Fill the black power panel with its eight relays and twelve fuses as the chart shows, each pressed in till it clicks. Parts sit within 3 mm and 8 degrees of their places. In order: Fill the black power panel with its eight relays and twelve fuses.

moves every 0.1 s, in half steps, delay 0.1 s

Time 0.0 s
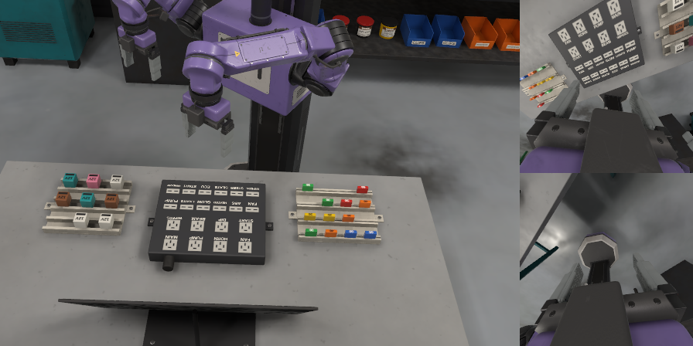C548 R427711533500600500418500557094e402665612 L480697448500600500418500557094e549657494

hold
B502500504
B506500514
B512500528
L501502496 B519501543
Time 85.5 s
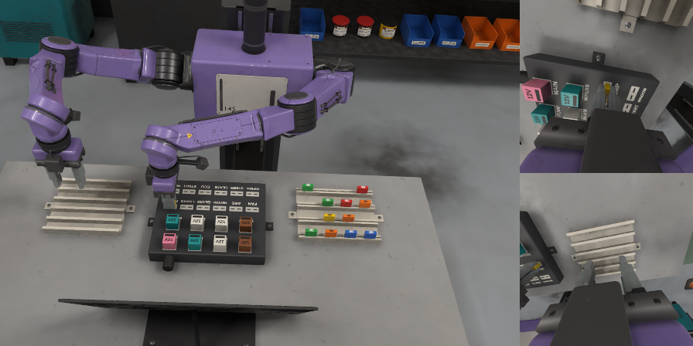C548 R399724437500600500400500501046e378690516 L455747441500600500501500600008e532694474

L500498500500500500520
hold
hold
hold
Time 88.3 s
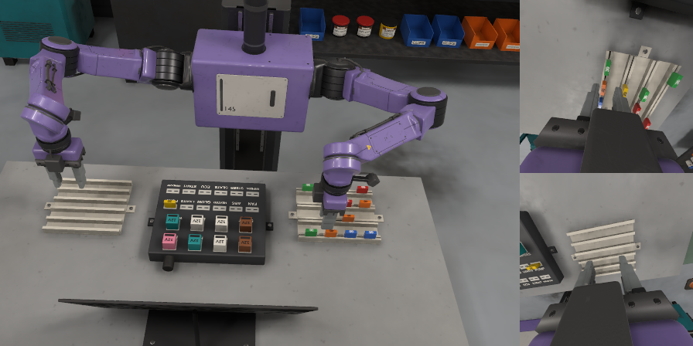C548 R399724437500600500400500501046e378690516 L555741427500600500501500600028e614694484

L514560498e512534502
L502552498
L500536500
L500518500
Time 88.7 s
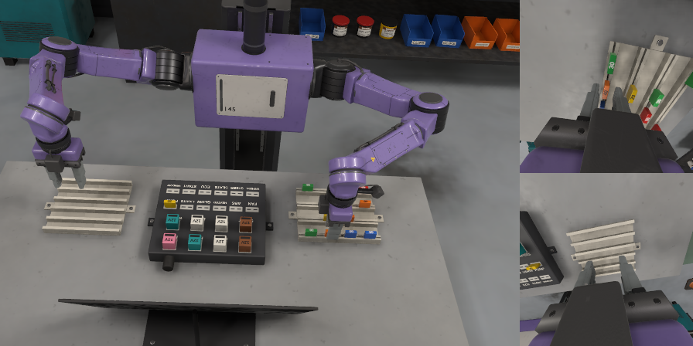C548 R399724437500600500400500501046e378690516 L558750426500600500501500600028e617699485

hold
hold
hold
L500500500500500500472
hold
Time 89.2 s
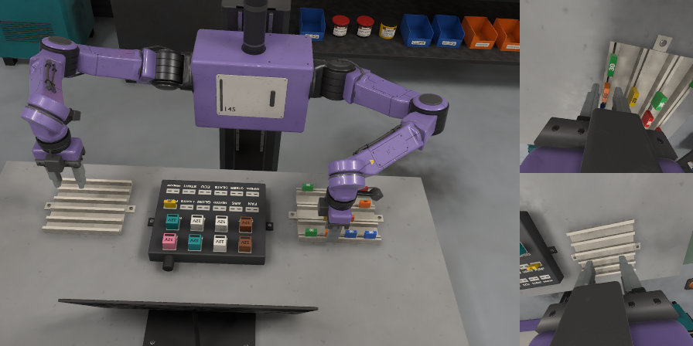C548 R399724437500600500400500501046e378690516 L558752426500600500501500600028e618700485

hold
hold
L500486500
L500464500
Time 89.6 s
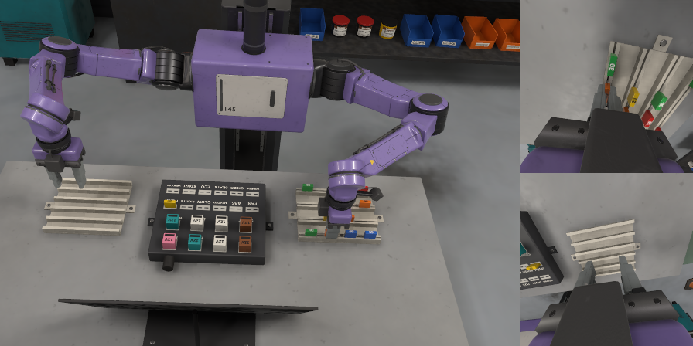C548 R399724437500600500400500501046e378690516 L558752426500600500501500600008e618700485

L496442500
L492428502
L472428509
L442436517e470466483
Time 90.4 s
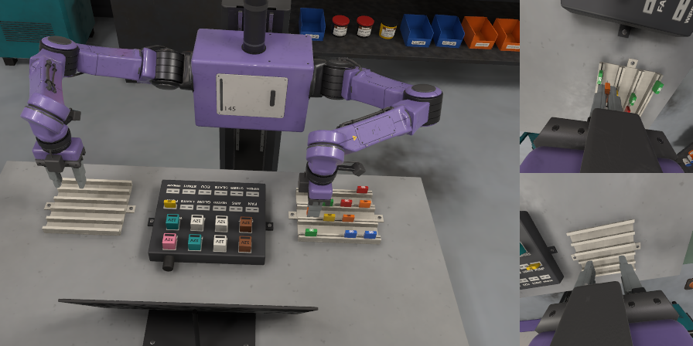C548 R399724437500600500400500501046e378690516 L542735431501600500501500600008e610690481

L373500535500500502500e423482462
L373500535e419484464
L375500535e413482468
L373500535e407482472
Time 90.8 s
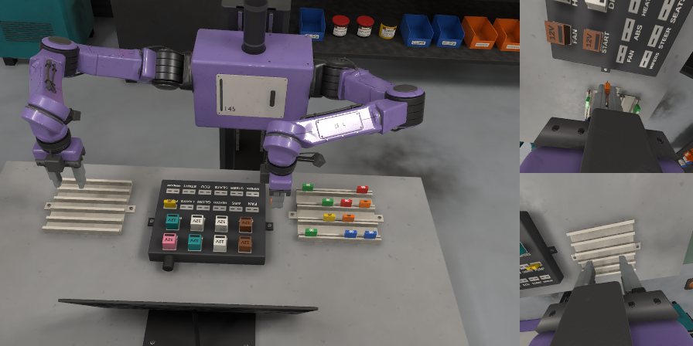C548 R399724437500600500400500501046e378690516 L520735437501600500500500600008e596686474

L373500535e401484476
L373500535e398486482
L373500535e394490488
L373500535e390494494
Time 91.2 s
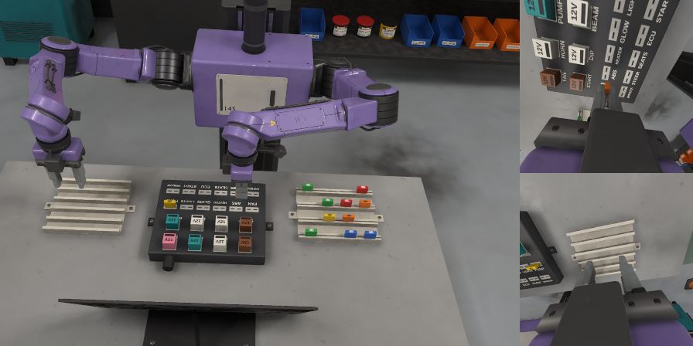C548 R399724437500600500400500501046e378690516 L498735443501600500500500600008e579682470

L373500535e388496500
L373498533e384500506
L375500533e384504514
L379504533e386510520
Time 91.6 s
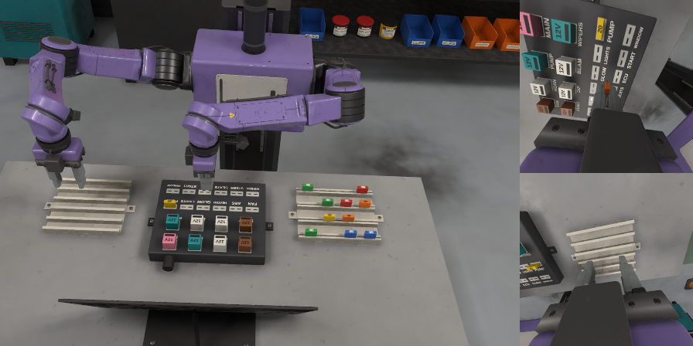C548 R399724437500600500400500501046e378690516 L476735449501600501500499600008e559681470

L393512528e398516524
L412522524e416520522
L440530515e444524513
L468534507
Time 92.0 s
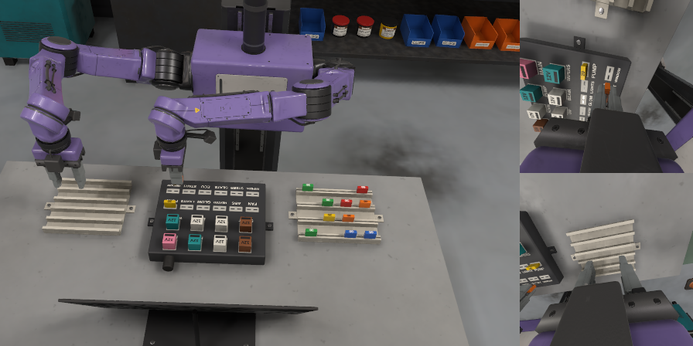C548 R399724437500600500400500501046e378690516 L458737454501600500501500600008e540684474

L490528500
L500518498
hold
hold
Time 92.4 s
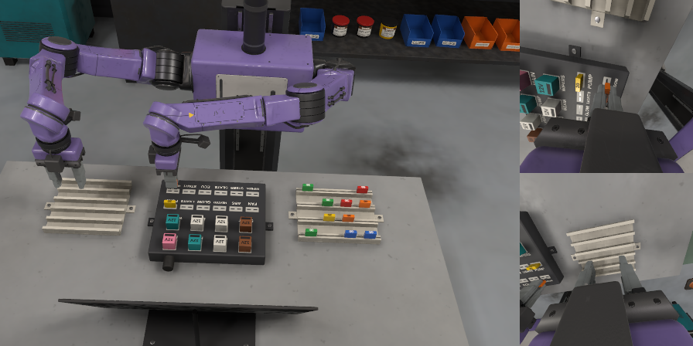C548 R399724437500600500400500501046e378690516 L455742454500600500501500600008e537686474

hold
L500504500
L502510500
L502516500
L502516500
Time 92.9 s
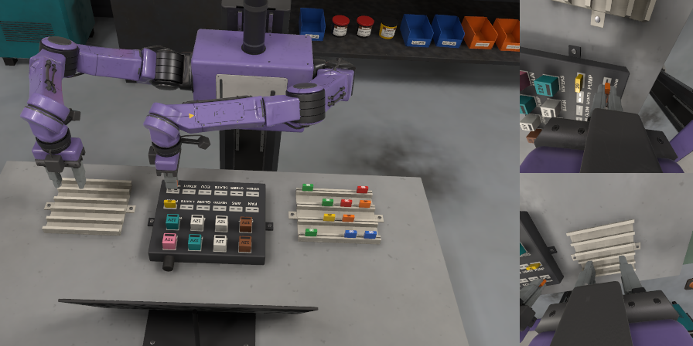C548 R399724437500600500400500501046e378690516 L455742454500600500500500600008e537687474

L500512500
hold
hold
hold
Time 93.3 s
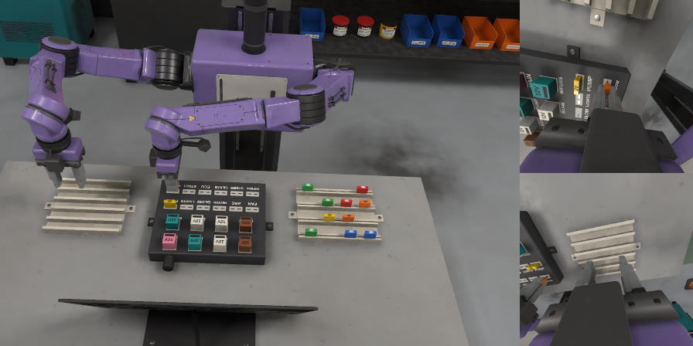C548 R399724437500600500400500501046e378690516 L456744454500600500500500600008e537687474

L500518500
L500530500
L500532500
L500524500
L500508500
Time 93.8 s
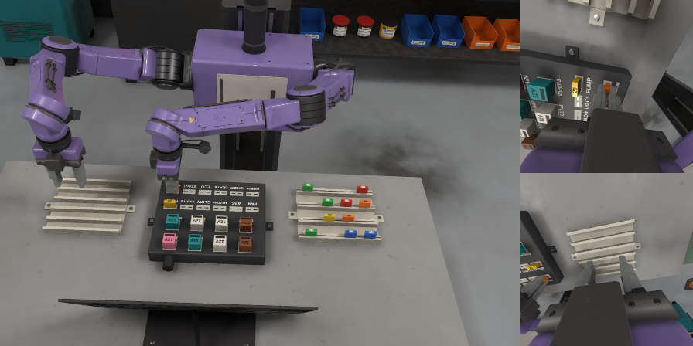C548 R399724437500600500400500501046e378690516 L456747454500600500501500600008e537688473

L500500500
L500498500
hold
hold
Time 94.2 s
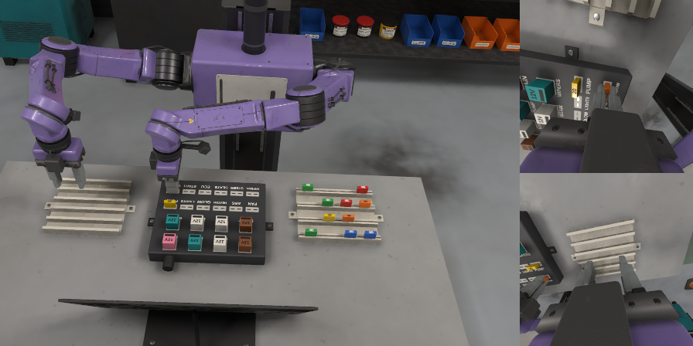C548 R399724437500600500400500501046e378690516 L456747454500600500501500600008e537688474

hold
hold
L500498500500500500520
hold
hold
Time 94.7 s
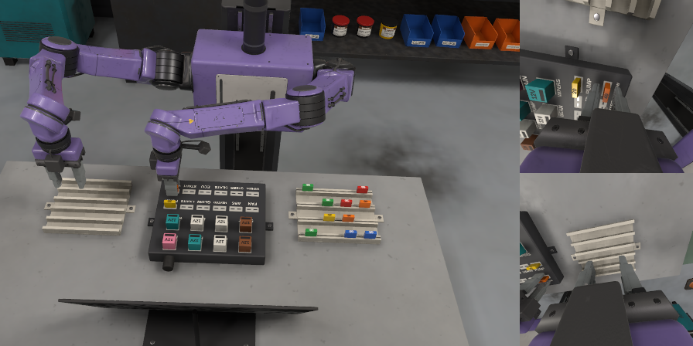C548 R399724437500600500400500501046e378690516 L456746454500600500500500600028e537688474

hold
L500486500
L500464500e502490504
L512450498e512482502
L530456493e528484493
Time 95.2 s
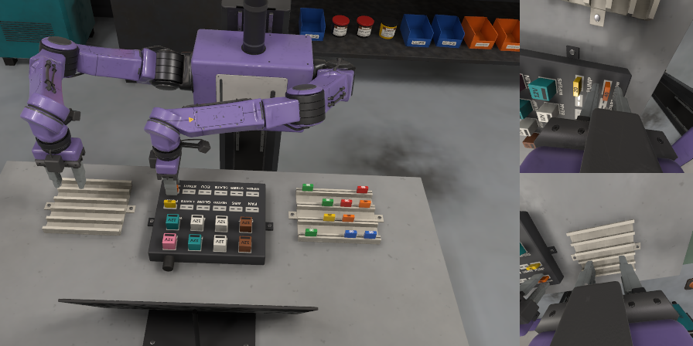C548 R399724437500600500400500501046e378690516 L455744454500600500501500600028e537687474

L560472483
L589488472
L613496464
L627500461e622494477
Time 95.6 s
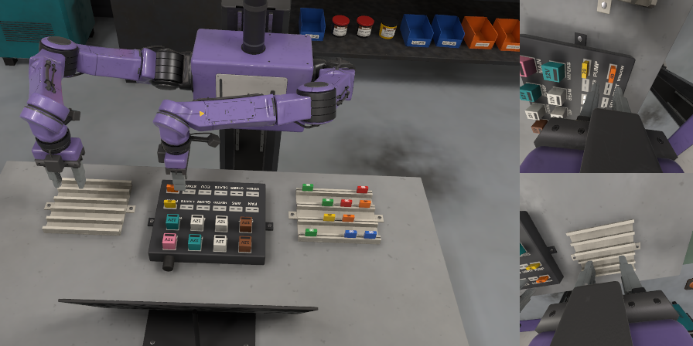C548 R399724437500600500400500501046e378690516 L464738452500600500501500600028e545684472

L633500461e624502483
L633500459e622506491
L633500457e616506502
L633500459e612510508
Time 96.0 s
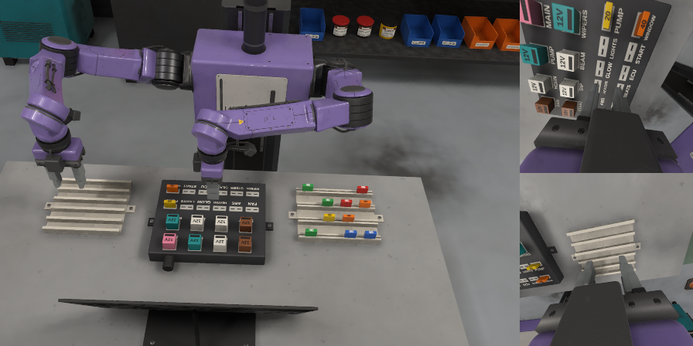C548 R399724437500600500400500501046e378690516 L486738445499600500501500600028e567683469

L635502459e610514516
L635502459e604516520
L633502459e599518526
L633500459e593518530
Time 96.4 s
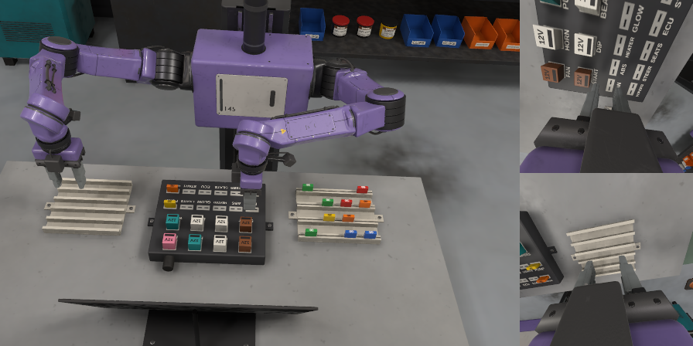C548 R399724437500600500400500501046e378690516 L509738437499600500500500600028e586685471

L631502459e587522532
L629506461e579524534
L617514465e567526531
L599524470e555528527
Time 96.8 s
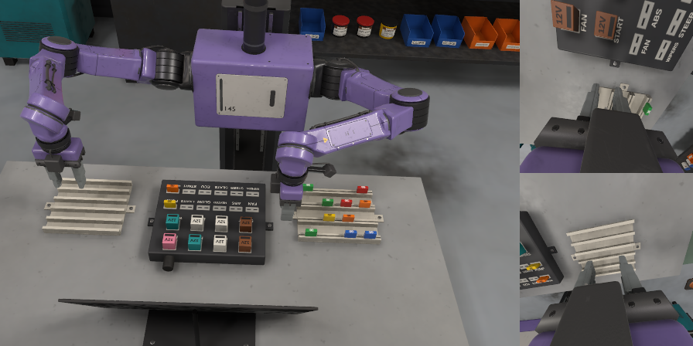C548 R399724437500600500400500501046e378690516 L531738430499600500501500600028e602689476

L570538479
L538554487
L514558496
L502552500
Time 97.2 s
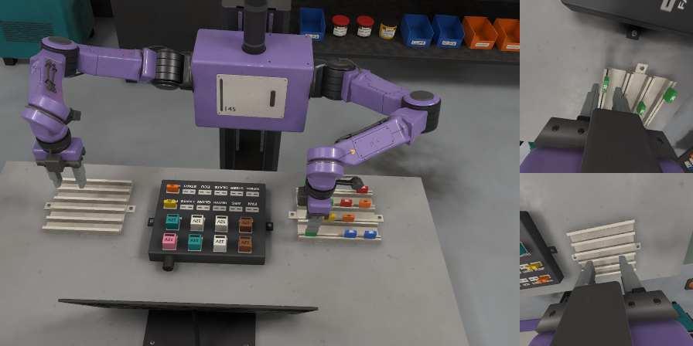C548 R399724437500600500400500501046e378690516 L545744426500600500500500600028e610694479

L500536500
hold
hold
hold
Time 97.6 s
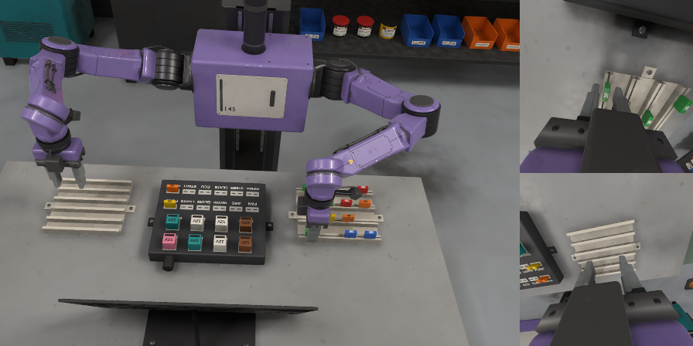C548 R399724437500600500400500501046e378690516 L545751426500600500501500600028e610697479

hold
L500500502500500500472
hold
hold
L500500500
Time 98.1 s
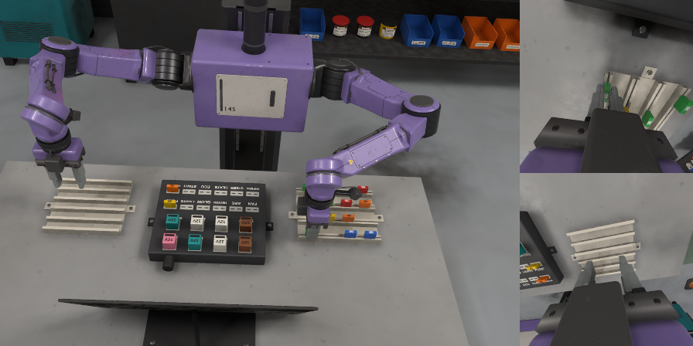C548 R399724437500600500400500501046e378690516 L545752426500600500501500600008e610697479

L500488500
L500464500e498488502
L498442500e494478502
L492426502e490470502
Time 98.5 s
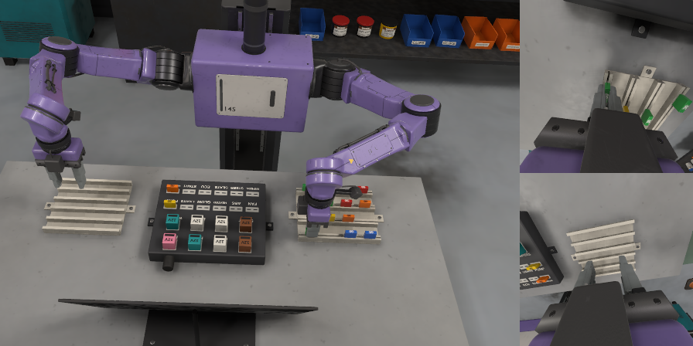C548 R399724437500600500400500501046e378690516 L545750426500600500501500600008e610696479

L472428505
L440436511
L410456516
L388476520e429472467
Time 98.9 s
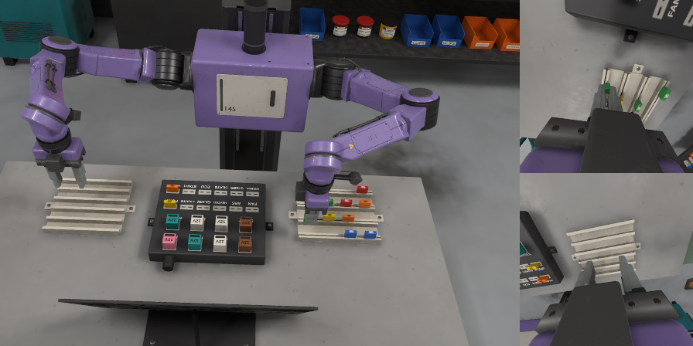C548 R399724437500600500400500501046e378690516 L541738427500600500501500600008e607690479

L378492523e421482466
L374498525e415486466
L377500525e409486470
L375500525e405486476
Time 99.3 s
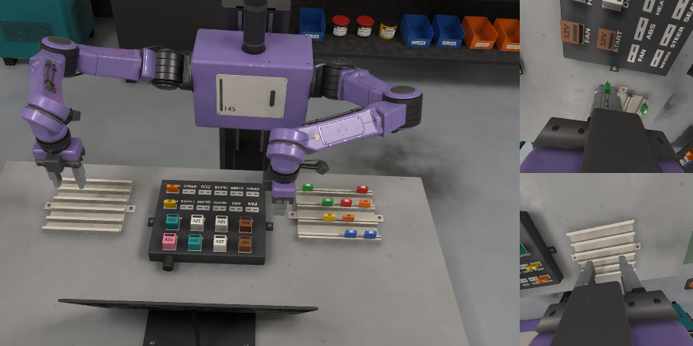C548 R399724437500600500400500501046e378690516 L521735431501600500501500600008e593686473

L374502523e402490480
L374500523e400492486
L374500523e394496490
L374500525e392500496
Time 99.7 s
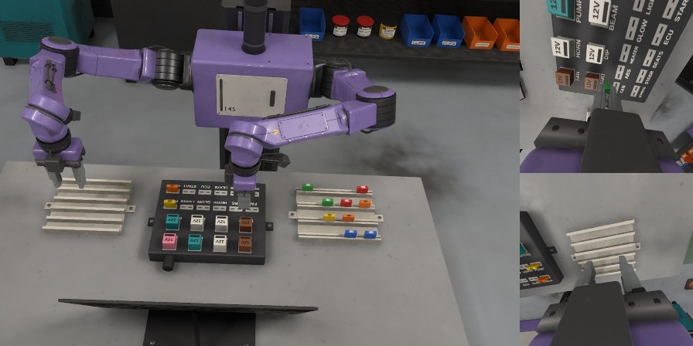C548 R399724437500600500400500501046e378690516 L500735435501600501501499600008e575683469

L376502523e388504502
L380504523e390508508
L392512520e400514512
L412522516
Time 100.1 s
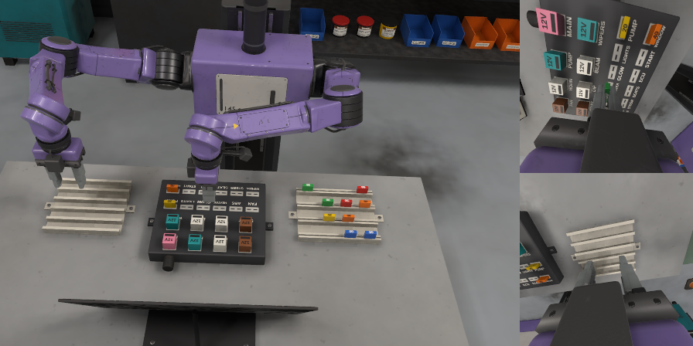C548 R399724437500600500400500501046e378690516 L478735439501600501501499600008e556684469

L440532511
L470536505
L490530500
hold
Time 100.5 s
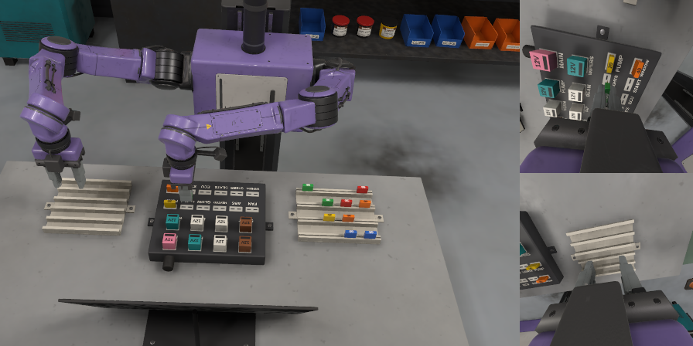C548 R399724437500600500400500501046e378690516 L466739441501600500500500600008e544687471

hold
hold
hold
L502506500
L504512500
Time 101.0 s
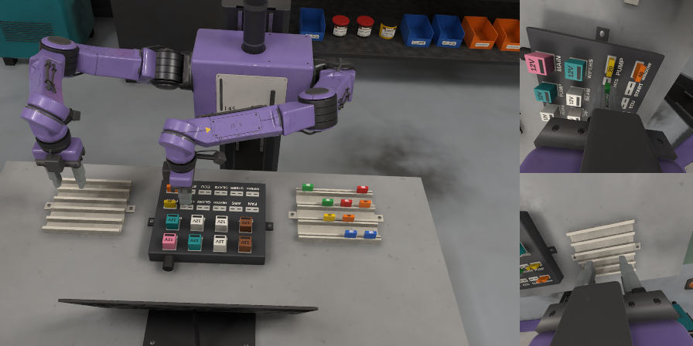C548 R399724437500600500400500501046e378690516 L466741441500600500501500600008e544687471

L504522500
L502528500
L500532500
L500532500
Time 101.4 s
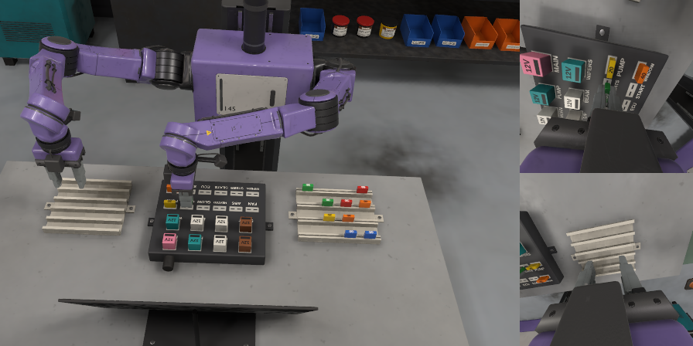C548 R399724437500600500400500501046e378690516 L466744441500600500501500600008e545688470

L500526500
hold
L500506500e504510498
L500498500
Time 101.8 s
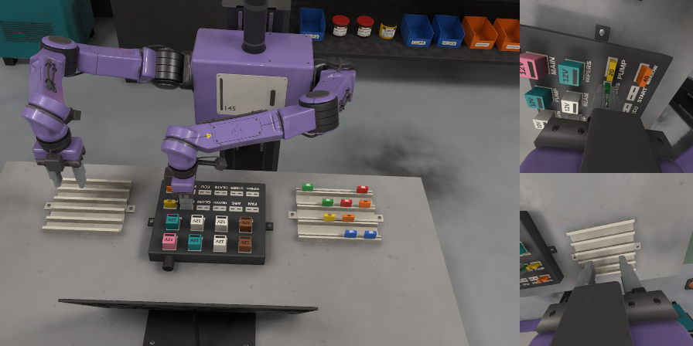C548 R399724437500600500400500501046e378690516 L466747441500600500500500600008e545689470

hold
hold
hold
hold
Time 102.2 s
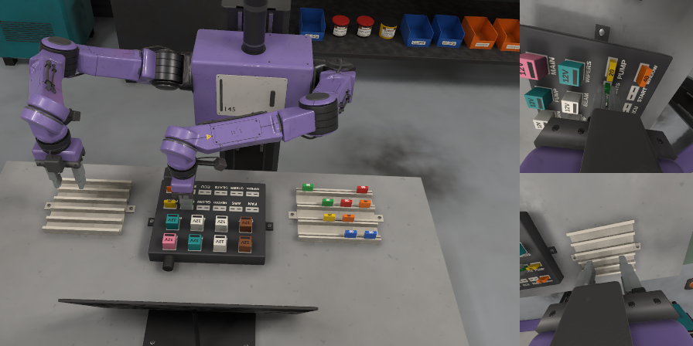C548 R399724437500600500400500501046e378690516 L466747441500600500501500600008e545690470

hold
L500496500500500500520
hold
hold
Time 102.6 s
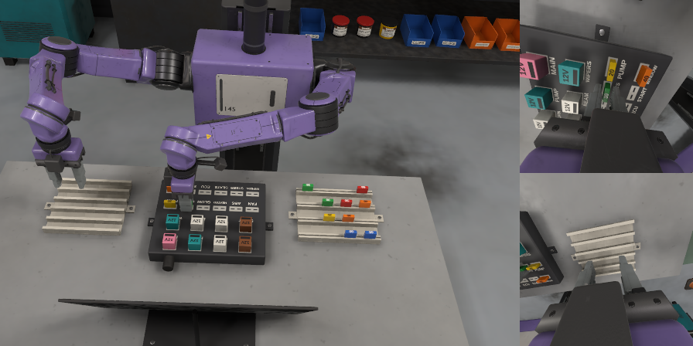C548 R399724437500600500400500501046e378690516 L466746441500600500501500600028e545690470

hold
L502488500
L502466500
L512452502
L530456505
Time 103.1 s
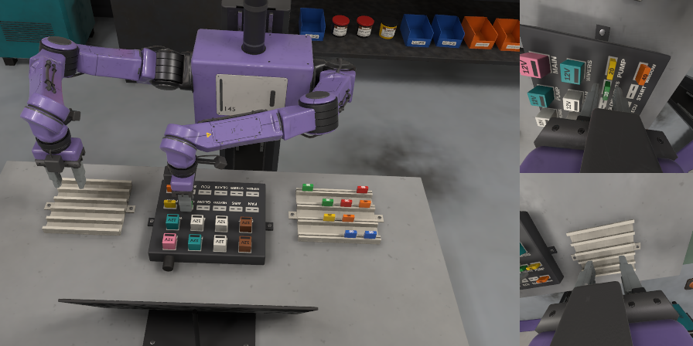C548 R399724437500600500400500501046e378690516 L466744441500600500501500600028e545689470

L560472507e566478493
L592486508e602482488
L616496510e622486489
L630500513e634488497
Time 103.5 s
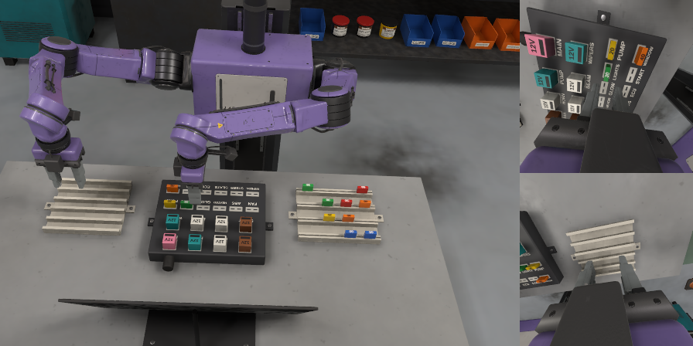C548 R399724437500600500400500501046e378690516 L474738442500600500501500600028e554684469

L636500515e634492507
L638500515e634498517
L638500513e631502525
L638500513e625508533
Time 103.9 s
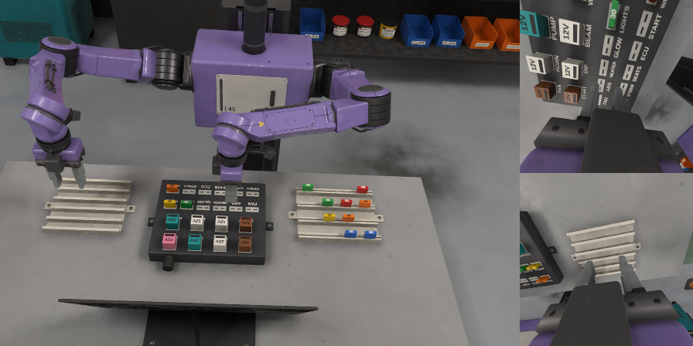C548 R399724437500600500400500501046e378690516 L497738444500600499500501600028e577683470

L636500513e623510543
L636502515e619516551
L638500515e613520560
L638500513e609526568
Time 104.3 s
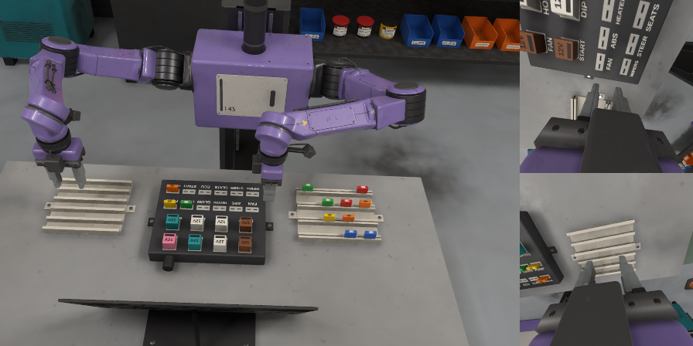C548 R399724437500600500400500501046e378690516 L521738446499600500501500600028e599685476

L638500513e602530574
L636502513e596534580
L636502513e586540582
L632506513
